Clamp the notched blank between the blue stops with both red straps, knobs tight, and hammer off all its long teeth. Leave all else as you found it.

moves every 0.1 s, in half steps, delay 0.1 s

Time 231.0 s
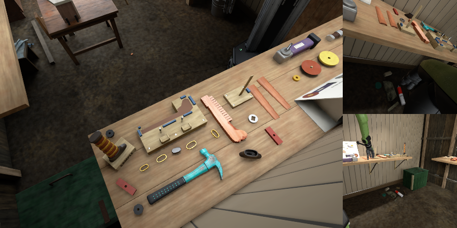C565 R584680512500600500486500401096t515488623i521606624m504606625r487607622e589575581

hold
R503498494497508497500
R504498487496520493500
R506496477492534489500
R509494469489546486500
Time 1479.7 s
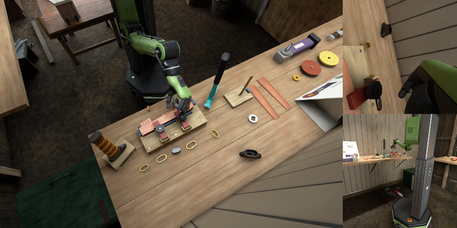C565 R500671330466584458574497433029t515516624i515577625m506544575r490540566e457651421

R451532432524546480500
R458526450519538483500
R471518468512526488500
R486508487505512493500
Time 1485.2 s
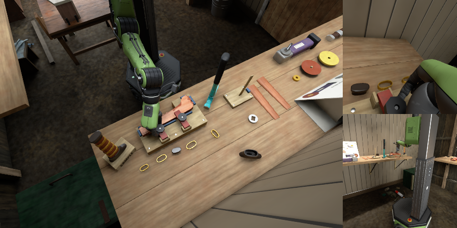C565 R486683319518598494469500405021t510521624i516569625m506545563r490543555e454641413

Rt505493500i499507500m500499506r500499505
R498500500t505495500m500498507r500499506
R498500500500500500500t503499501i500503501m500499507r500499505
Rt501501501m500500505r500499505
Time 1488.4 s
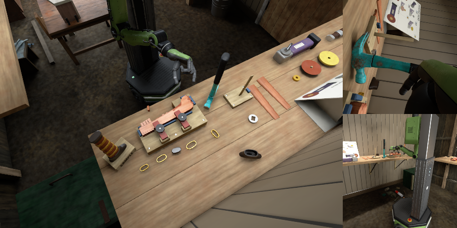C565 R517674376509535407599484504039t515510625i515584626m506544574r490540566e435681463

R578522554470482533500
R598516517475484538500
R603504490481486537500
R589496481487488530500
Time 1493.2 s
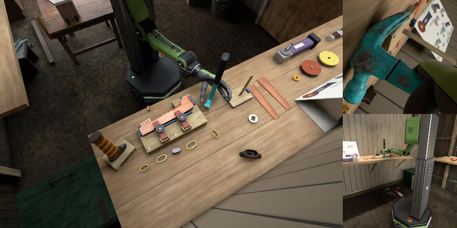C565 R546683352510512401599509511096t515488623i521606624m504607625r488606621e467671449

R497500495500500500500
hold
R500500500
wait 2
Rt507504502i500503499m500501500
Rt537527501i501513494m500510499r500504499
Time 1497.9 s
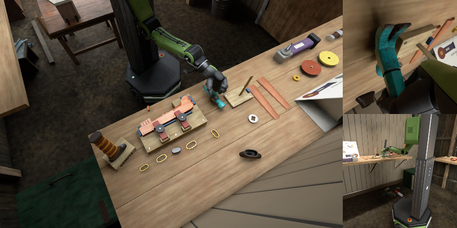C565 R553679354519504402584551518000t546550608i520540560m505541564r490538559e474667448

R511496508497492518500i502493503
R511496508495492517500
R510496510495492517500i502494504
R508500510497492518500t485529482
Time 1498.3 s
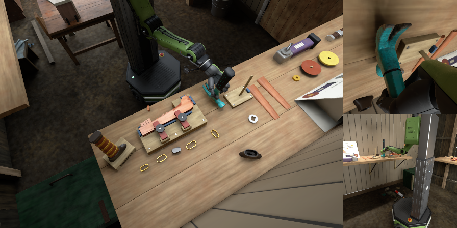C565 R556679356524502403576562520000t546550608i520540560m505541564r490538559e476666448

R508500510497492516500
R507500507495492515500i502495504
R505498505496494511500t484529482i502495505
R503496505
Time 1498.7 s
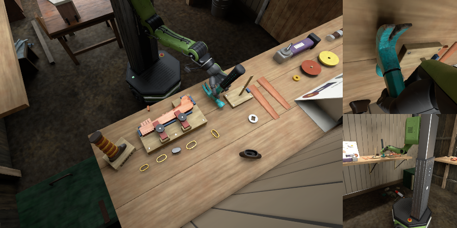C565 R557680357529502404568570522000t546550608i520540561m505541564r490538559e477666448

Ri502495505
Rt484529482
Ri502495504
Rt483529482
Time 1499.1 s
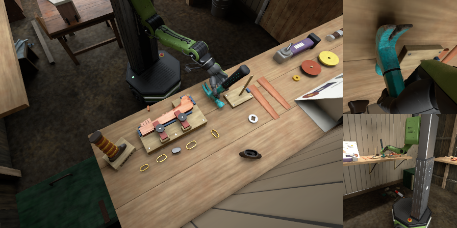C565 R558680358530502405566571522000t546551609i521541562m505541564r490538559e478666448

hold
Ri501495503
R500494502t483529482
Rt482529482
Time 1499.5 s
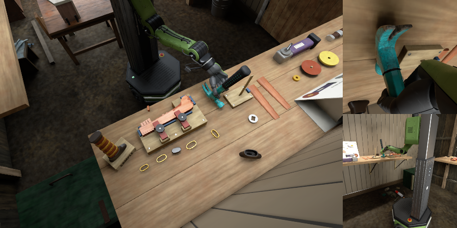C565 R558680358530502405566571522000t545551609i521541563m505541564r490538559e478666448

hold
hold
R497496504498500500500i501495502
R497498508492498497500t482529481
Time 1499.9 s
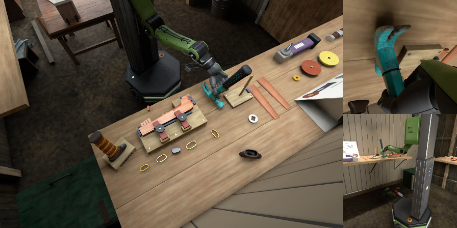C565 R558679358530502405566571522000t545550610i521541563m505541564r490538559e478666448

R495498507491498494500
R495498507491498494500
R497494506491498494500t482529481i501495502
R497498508491498494500
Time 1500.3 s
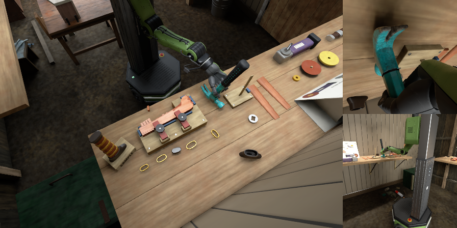C565 R557679359531494405569570518000t544550610i520542563m505541564r490538559e475668451

R497498508491500494500
R495498507491500494500i502494502
R497496508491500494500i502493502
R497496506493500495500
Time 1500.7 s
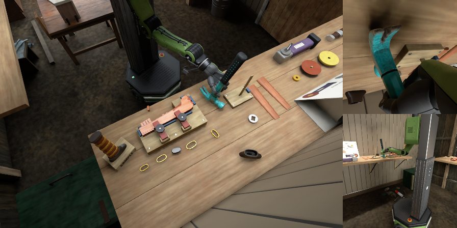C565 R556679360531487406572568515000t541550611i520543562m505541564r490538559e474670453

R497496504
R498496502498500500500
Ri501492503
hold
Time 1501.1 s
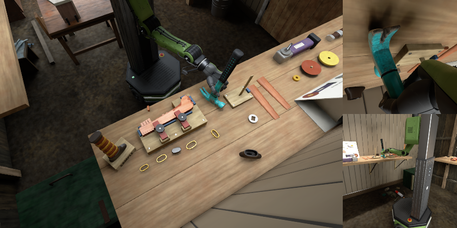C565 R556679360531482407574566512000t541550611i521542561m505541564r490538559e473671454

hold
R498498498504502499500
R495498495507504497500i501491503
R493496493509504495500
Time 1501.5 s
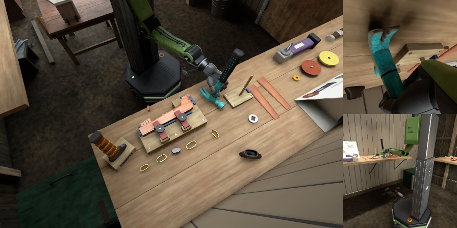C565 R556679360530483406575565513000t541549611i521542561m505541564r490538559e473671453

R493496493509504495500
R493496493509504495500t484530480
R493498493507504495500
R497496495505502497500
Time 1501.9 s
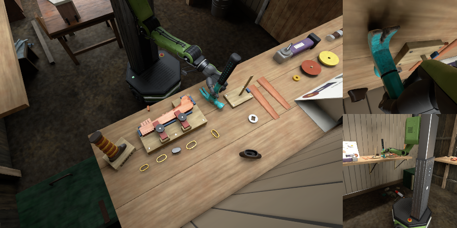C565 R554680358527488405577562514000t541549611i520541562m505541564r490538559e472670452

hold
hold
hold
R500498502500500500500t496508497i500499506m500499501
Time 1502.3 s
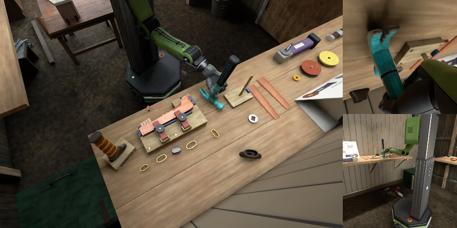C565 R554680358526489404578560514000t541549612i520541562m505541564r490538559e472670452

Rt497497505i500494525m500498513r500498505
Rt488474514i501511553m500510541r499498527
Rt479462513i502548560m499542556r498520555
Rt479461506i503565538m499564544r498556555
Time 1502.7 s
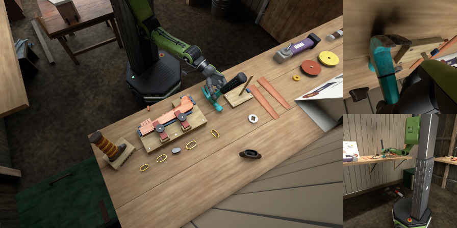C565 R554677358526487404579560513010t532522626i520544613m505551607r490536590e472670452

Rt486466497i501553514m499553518r498568532
Rt490479496i500537499m499527502
Ri499518495m500510499r500520498
Ri500513496r500507498
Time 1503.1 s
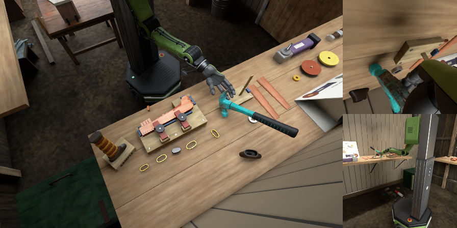C565 R554680357526489404578560514096t516489623i521601626m504604625r488603622e472670452

Ri500506498
Ri500501500r500502500
Ri500498501
hold
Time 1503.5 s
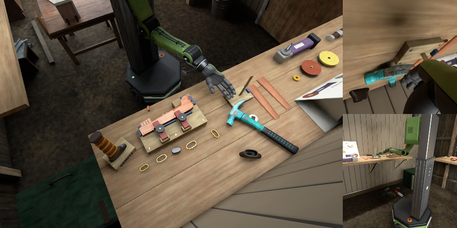C565 R554679358526489404578560514096t515488623i521607624m504606625r488607622e472670452

hold
R500496502
R500484500e500484500
R500466500e500466500
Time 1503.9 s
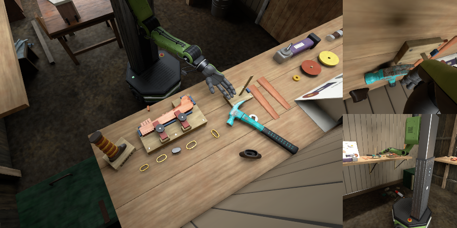C565 R554678358526489404578561514096t515488623i521605624m504606625r488607622e472669452

R500452500e500454500
R500454502e500456500
R500464500e500460500
R500480500e500476500
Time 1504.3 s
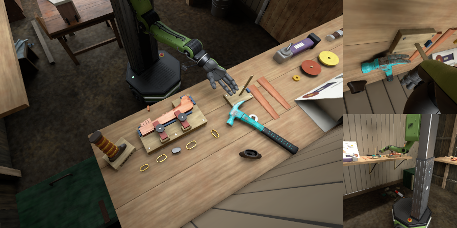C565 R554669358526489404578560514096t515488623i521605624m504606625r488607622e472660452

hold
hold
R500500500
hold
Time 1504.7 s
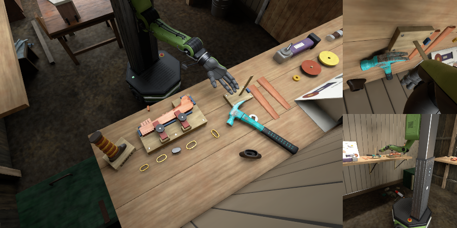C565 R554668358526489404578560514096t515488623i521605624m504606625r488607622e472659452

Rt500505501i500498500m500498500r500498500
R489498496505504493500t500515501i500490501m500490500r500490500
R473496491513510482500t500515501i500488501m500488500r500489500
R456496484523516472500t500506500i500490499m500488500r500489500
R443494476533520463500t500504500i500498499m500495500r500496500
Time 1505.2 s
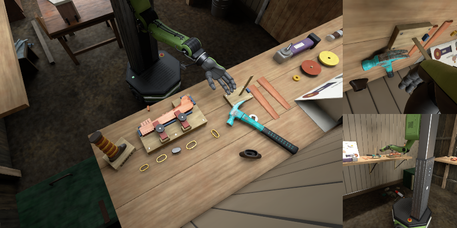C565 R549668356519495402586550514076t515502624i521592626m504594625r488595622e469660451

R436492472538524458500m499500500r500495500
R432490472538526456500t500511500i500496501m500498500
R430490473538526456500t500502500i500498500m500499500
R430488473536526456500t500498500i500498500m500497500
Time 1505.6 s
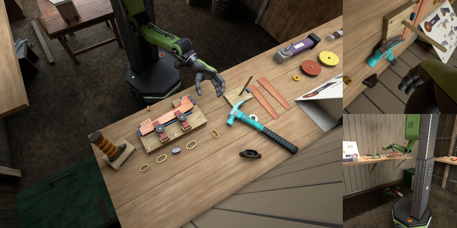C565 R534667351503519402598518507066t515509624i521589626m504591625r488590622e459661447

R429488475537526454500
R427490477537528454500
R427490477536528456500
R425490477536530456500
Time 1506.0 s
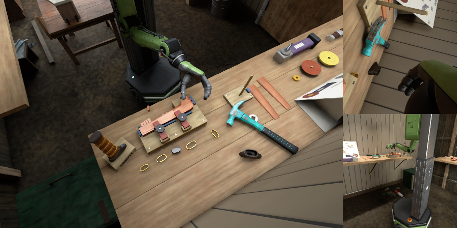C565 R521666347495541409599489490070t515505624i521590625m504590625r488590622e451661443

R425490477536532456500
R427494479534532455500
R427496479532534455500
R427496479532536457500
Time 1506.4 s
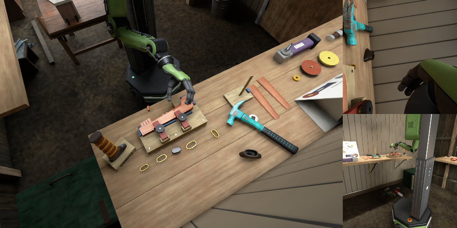C565 R503666342494567426583463460070t515505624i521590625m504590625r488590622e435658437

R428496481530536457500
R430496484528536454500
R429500486526538454500
R429500486524538454500
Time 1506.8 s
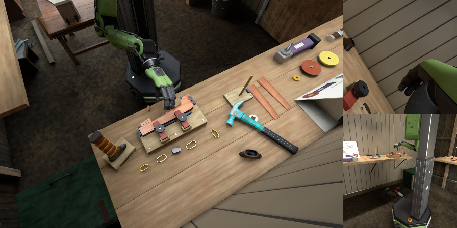C565 R489666340500581442555451432070t515504624i521590625m504589625r488590622e422653433

R429504487522538455500
R429506489521540453500
R431506490521542453500
R433506488518542454500
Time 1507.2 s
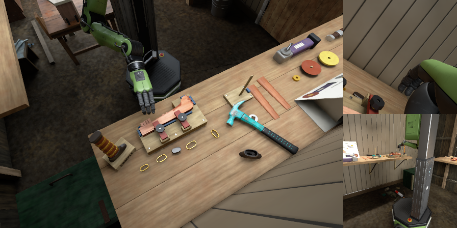C565 R474667338514587453516451414070t515504624i521590625m504589625r488590622e410647432

R435506487517544458500
R438506485515548460500
R440502483513550462500
R440500483511552463500
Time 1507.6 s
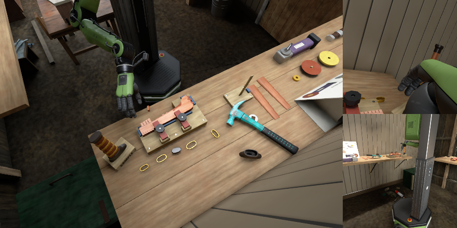C565 R462669335525586456473463411070t515504624i521590625m504589625r488590622e403642431

R442496486508552465500
R444494486508554469500
R451492489505548474500
R465492494503536482500
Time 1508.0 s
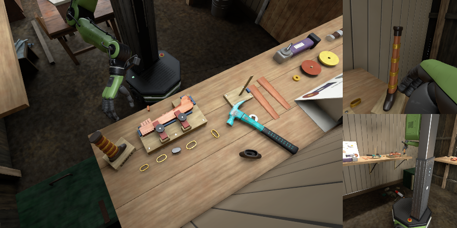C565 R451668332528583451438476425070t515504624i521590625m504589625r488590622e403640429

R478496498502522490500
R490496498
R498498500
hold
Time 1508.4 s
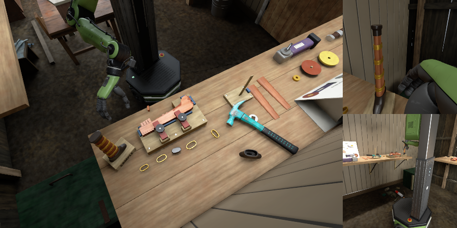C565 R447667331526582449427482434070t515504624i521590625m504589625r488590622e403639428

hold
hold
hold
R500500500
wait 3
Rt500499500i500501500
Rt500495500i501506500m501504500r500489498
Rt500489500i502511500m501509500r500467487
Rt500486499i502512499m502514500r502453463
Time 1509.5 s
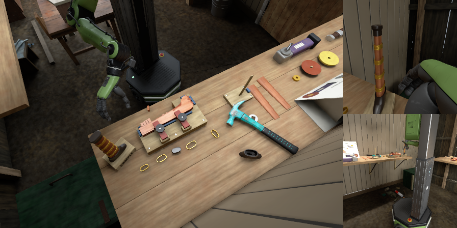C565 R447667331526582449428481433081t515499625i522596626m504594625r488574618e403639428

Rt500489499i502507500m502513500r502465450
Ri501505499r502486461
hold
hold
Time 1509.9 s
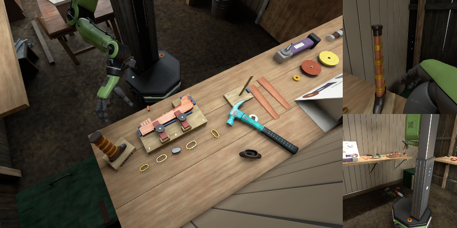C565 R447667331526582449428481433096t515488623i524605624m506606625r490540568e403639428

hold
hold
B506500507
B517500519
R507502497 B531501536
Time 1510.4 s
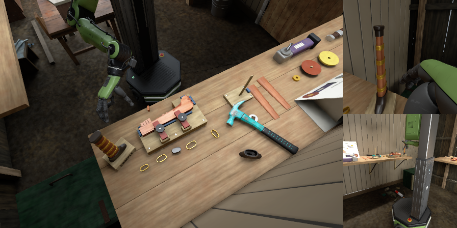C565 R453667330528581449429482432096t515488623i524606624m506607625r490540567e408639425

B542502550
R512504494 B552503562
R506500500500500500500 B559504568
B564504573
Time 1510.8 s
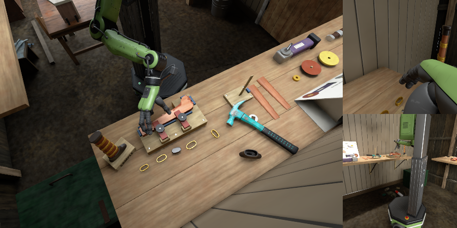C565 R504667318536582455442482421096t515488623i524606624m506607625r490540567e442640405

B565504574
R502500501 B563504573
B559504569
B551503559
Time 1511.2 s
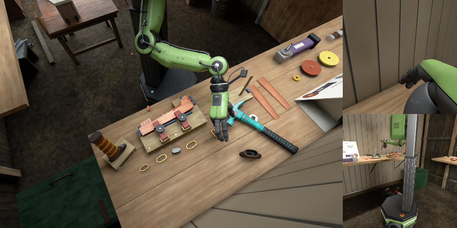C565 R568668317545582464460482410096t515488623i524606624m506607625r490540567e489640389

B541502547
R493496503 B529501533
R492496501 B516501518
hold
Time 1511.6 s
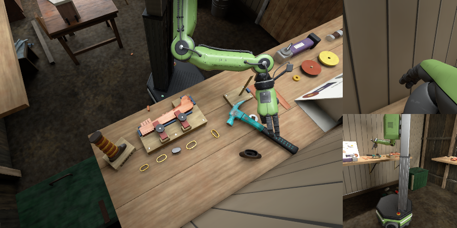C565 R600668321548582468469482407096t515488623i524606624m506607625r490540567e514639384

R492498501
hold
R500500500500500500500
hold
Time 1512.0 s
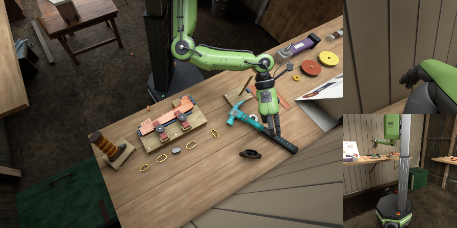C565 R599667321548581468469482407096t515488623i524606624m506607625r490540567e513639384

hold
hold
hold
hold
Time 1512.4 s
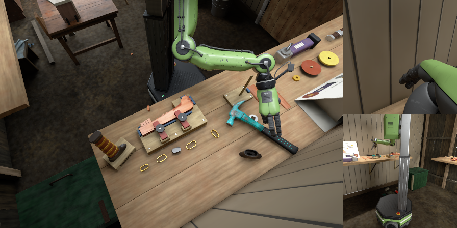C565 R599667321548582468469482407096t515488623i524606624m506607625r490540567e513639384

hold
hold
hold
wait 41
R503512500507508501500t500504501i500497501m500498500
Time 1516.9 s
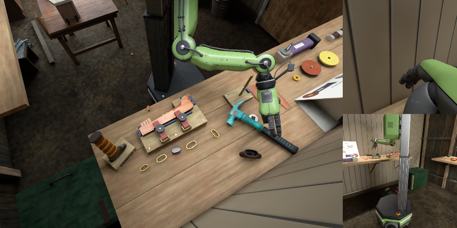C565 R599667321548582468469482407096t515488623i524606624m506607625r490540567e513639384

R504526498515516504500t500514501i500486501m500490500
R507538501522522505500t500516501i500485501m500488500
R508542499523524506500t500513500i500489500m500488500
R508544499525524507500t500512500i500489500m500488500
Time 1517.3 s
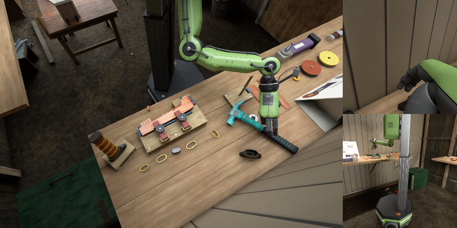C565 R600675321542587473457493410073t515504624i523590626m506594625r490540567e524643388

R506544499525524507500t500507500i500496500m500488500
R506546499526522509500t500505500i500496500m500495500
R507546498528518510500i500497500m500495500
R510542498527516512500t500509499i500495499m500496499r500500499
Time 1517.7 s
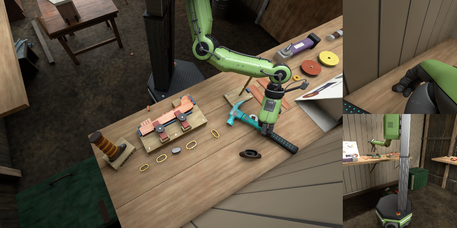C565 R601685321533593485443507418057t515512624i523584626m506584625r490540567e538643390

R507538498525512510500t500501500i500498500m500497500
R504530498519508508500t500510499i500495500m500494499r500500499
R503522500515504504500t500496500i500501500m500500501
R500510500507502504500i500501500m500501500
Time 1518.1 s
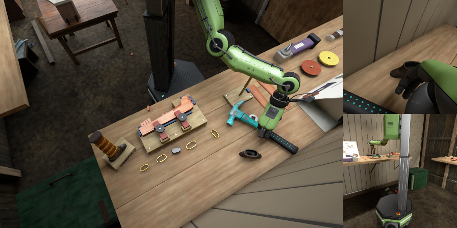C565 R602692321527596498437516424045t515519624i523579625m506579625r490540566e549638391

Rr500500501
Rm500501500
hold
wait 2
R502510501501500498500
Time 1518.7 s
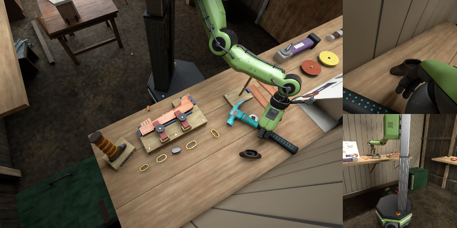C565 R602692321526597499437516424054t515512624i523581625m506581625r490540566e550637391

R506522502500500497500
R507528504501500496500
R507530504501498496500
R507528504
